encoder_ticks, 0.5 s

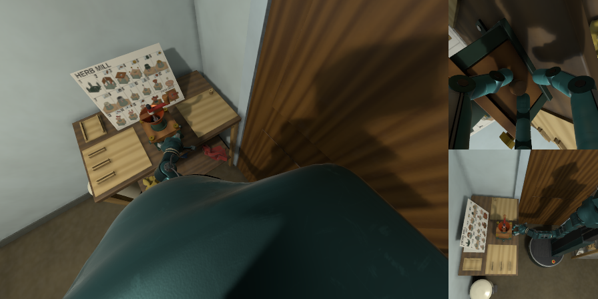R joints -11 -4 113 -54 -58 -86, 541 -11 843, 73 0 -68, -35 86 -37, 30, tips 0 -24 152, 19 11 152, -20 12 152. Torso joints 628. Base. Camera 83 -34 1502, 38 -25 -89, -55 -84 0
1928,2008,3337,1431,1390,1070,30,0,-24,152,19,11,152,-20,12,152,628,0,0,2048

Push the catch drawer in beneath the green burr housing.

1910,1936,3432,1430,1362,1059,31,0,-24,152,20,12,152,-21,12,152,628,0,0,2048
